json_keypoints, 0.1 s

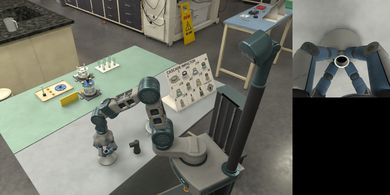R 480 -221 64, 0 0 -100, 78 -63 0, 25, tips 0 -21 156, 23 0 157, 0 23 157, -21 0 156. Base. Camera 605 634 1063, -32 -73 -61, -91 42 -2
{"arm": {"points": [480.0, -221.8, 183.7, 462.1, -207.1, 63.8, 497.2, -235.5, 63.6], "thumb": [0.0, -21.3, 155.8], "index": [22.8, 0.0, 156.5], "middle": [0.0, 22.8, 156.7], "ring": [-21.4, 0.0, 156.1]}, "base": [0.0, 0.0, 0.000]}

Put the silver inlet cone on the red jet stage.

{"arm": {"points": [479.8, -221.7, 184.4, 468.2, -212.0, 64.5, 490.9, -230.4, 64.4], "thumb": [0.0, 1.0, 143.1], "index": [-11.8, 0.0, 133.5], "middle": [0.0, -11.8, 133.6], "ring": [10.9, 0.0, 134.9]}}
